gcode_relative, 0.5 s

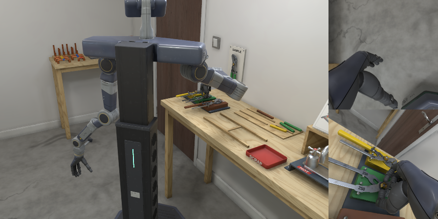R 618 -186 892, 2 1 -100, 84 54 2, 10, tips 17 29 106, 17 65 108, 6 43 74, -10 40 66, -22 39 60. L 107 468 496, -9 -47 -88, -15 -87 48, 96, tips 15 12 123, 21 -106 124, 4 -106 125, -13 -107 122, -28 -104 102. Base. Camera -1187 -453 1612, 87 26 -41, 29 -96 0

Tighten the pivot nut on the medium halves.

T1 G91 G1 X0.0 Y2.0 Z-0.3 A0.1 B-0.1 C42.7 S2.9
T1 M100 (thumb) 1.1 5.5 -0.1
T1 M100 (index) 1.3 -4.8 0.1
